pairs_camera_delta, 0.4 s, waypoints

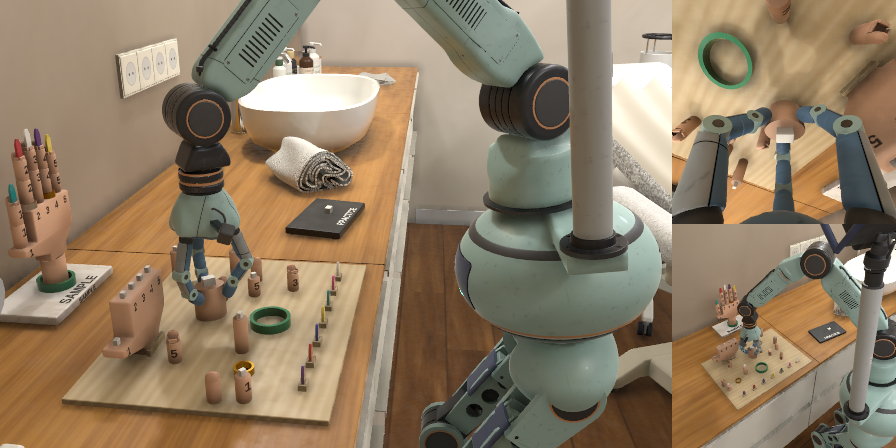R -180 92 956, 0 93 36, -100 -1 3, 33, tips 0 -24 146, 22 12 146, -21 11 147. Base. Camera 482, -1 -93 -36

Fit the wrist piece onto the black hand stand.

position x=+0 y=-2 z=-1 rotation rx=-0.2 ry=+0.1 rz=+0.3 grip=-17 thumb thumb_x=+0 thumb_y=+28 thumb_z=-15 index index_x=-36 index_y=-20 index_z=-25 middle middle_x=+35 middle_y=-19 middle_z=-26 | base forward=-1 left=+0 turn_left=+0.0
